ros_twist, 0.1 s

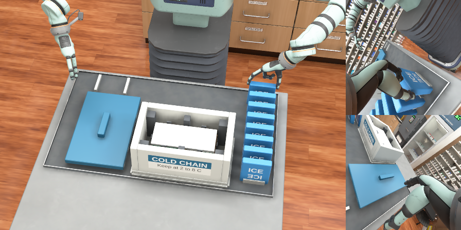R 453 -348 202, 0 -1 -100, 90 43 0, 81, tips 13 -16 101, 17 93 103, 3 95 103. L 348 321 107, 18 5 -98, 11 99 7, 46, tips 10 -11 106, 16 -29 61, 2 -110 100. Base. Camera 1768 199 1579, -64 -10 -76, -15 99 0

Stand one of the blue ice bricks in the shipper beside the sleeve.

right_twist: {linear: {x: 0.000, y: 0.000, z: 0.000}, angular: {x: 0.00, y: 0.00, z: 0.00}}
right_gripper: {position: 0.081}
right_thumb: {thumb_x: 0.000, thumb_y: 0.000, thumb_z: 0.000}
right_index: {index_x: 0.000, index_y: 0.000, index_z: 0.000}
right_middle: {middle_x: 0.000, middle_y: 0.000, middle_z: 0.000}
left_twist: {linear: {x: 0.000, y: 0.000, z: 0.000}, angular: {x: 0.00, y: 0.00, z: 0.00}}
left_gripper: {position: 0.031}
left_thumb: {thumb_x: 0.000, thumb_y: 0.000, thumb_z: 0.000}
left_index: {index_x: 0.000, index_y: 0.000, index_z: 0.000}
left_middle: {middle_x: 0.000, middle_y: 0.000, middle_z: 0.000}
cmd_vel: {linear: {x: 0.000, y: 0.000}, angular: {z: 0.00}}
